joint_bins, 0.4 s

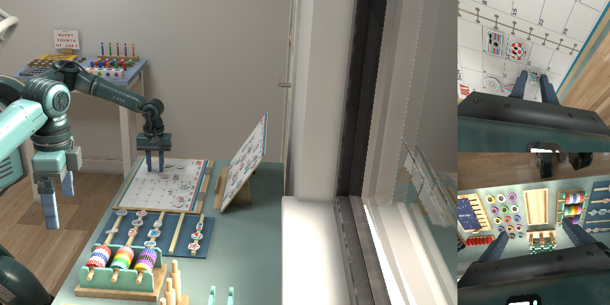R joints 129 69 -93 121 -59 110 -122, 316 -285 295, 0 0 -100, 0 100 0, 110. L joints 95 76 -114 90 -89 71 -80, 421 481 3, 0 0 -100, -100 6 0, 28. Torso joints 330. Base. Camera 576 -1168 795, 5 91 -41, 100 -5 2

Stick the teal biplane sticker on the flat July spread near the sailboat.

128 128 128 128 128 128 128 255 131 130 131 130 128 134 128 19 128 128 128 128
